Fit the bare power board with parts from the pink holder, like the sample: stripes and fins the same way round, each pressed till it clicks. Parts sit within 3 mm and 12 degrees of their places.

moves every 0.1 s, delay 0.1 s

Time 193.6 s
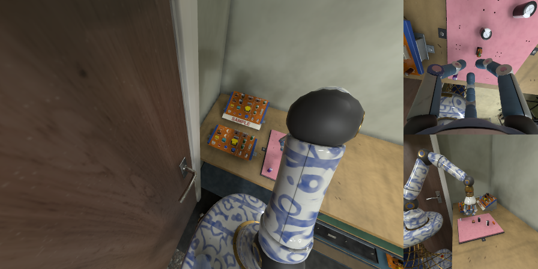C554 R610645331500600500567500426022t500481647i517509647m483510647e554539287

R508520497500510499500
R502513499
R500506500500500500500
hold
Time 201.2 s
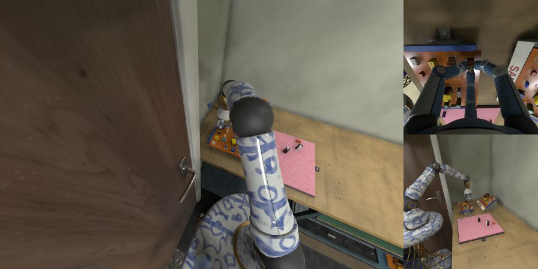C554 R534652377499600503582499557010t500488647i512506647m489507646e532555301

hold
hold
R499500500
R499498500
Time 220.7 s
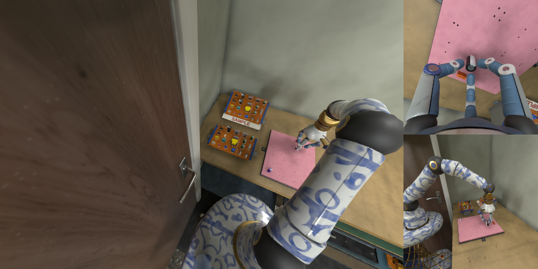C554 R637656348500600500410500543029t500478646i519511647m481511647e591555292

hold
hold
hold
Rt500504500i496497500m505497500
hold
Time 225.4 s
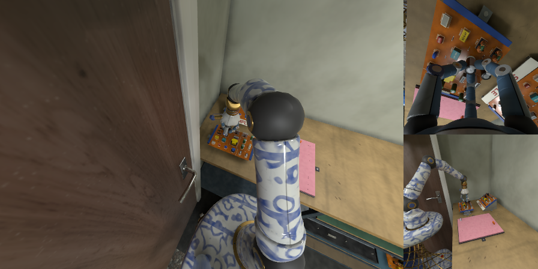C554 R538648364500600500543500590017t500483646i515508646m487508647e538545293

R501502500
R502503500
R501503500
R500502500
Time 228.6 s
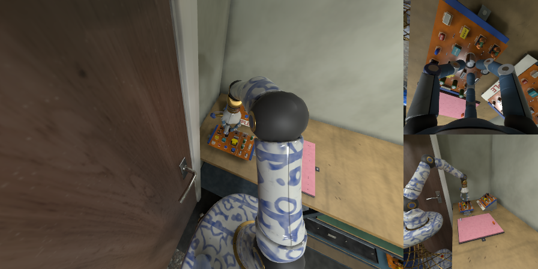C554 R539644364500600500543500590025t500480645i517510645m483510646e539544291

Rt500498501
R500499500t500496500i503502500m497502500
R500494500t500491500i508505500m492504500
R501487499t500486500i512507500m488507500
R505475496t500484500i515509500m485509500
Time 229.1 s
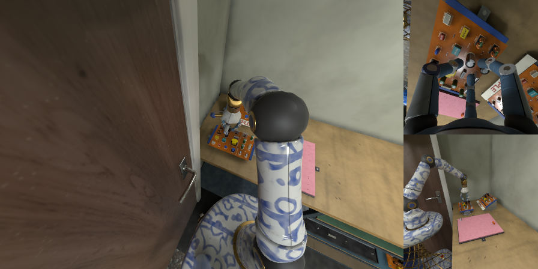C554 R539643364500600500543500590039t500472646i523514646m477513646e539543290

R511465493t500483500i516509500m484509500
R525461484t500483500i516509500m484509500
R538464476i511506500
R549473469t500494500
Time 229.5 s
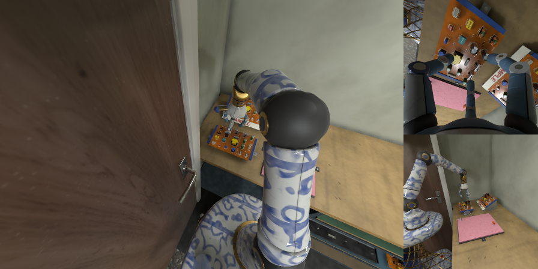C554 R546629360500600501543500590081t500451646i542524647m459524647e544536281

R554483465
R556493464
R557497463
R558500463
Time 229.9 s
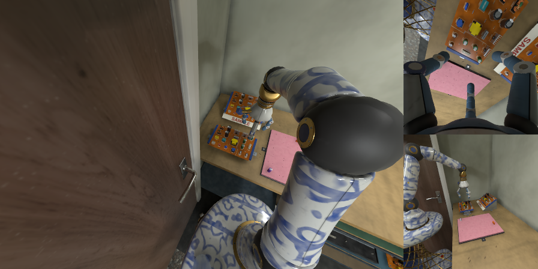C554 R569623346499600501543500590088t500448646i545526647m455526647e552530269

R557500463
R557500464
R555500466
R547501471
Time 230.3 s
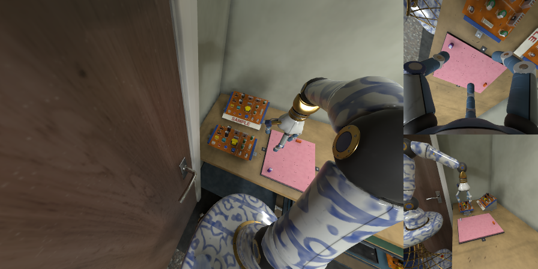C554 R593622331500600501543500590089t500448646i545526647m455526647e558528263

R537500476e505500499
R525500484
R514500491
R507500496500500500500
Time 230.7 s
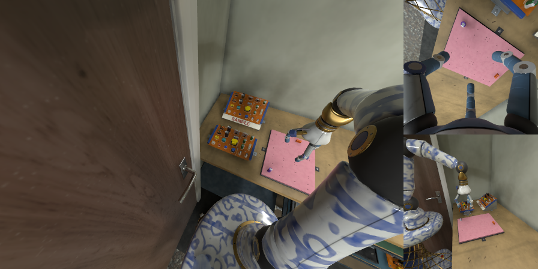C554 R607622322500600500543500590089t500448646i545526647m455526647e559528263

hold
hold
hold
hold
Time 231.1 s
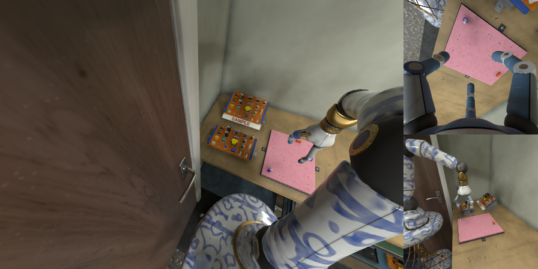C554 R609622321500600500543500590089t500448646i545526647m455526647e560528263

hold
hold
hold
hold
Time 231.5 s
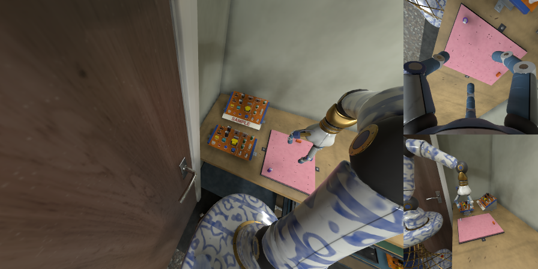C554 R609622321500600500543500590089t500448646i545526647m455526647e560528263

hold
hold
hold
hold
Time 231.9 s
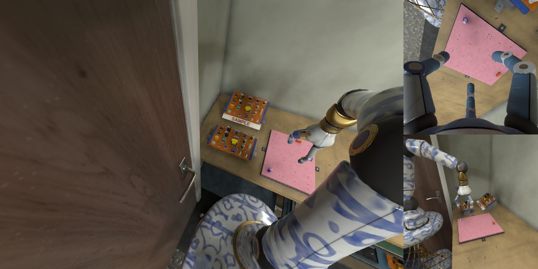C554 R609622321500600500543500590089t500448646i545526647m455526647e560528263

done
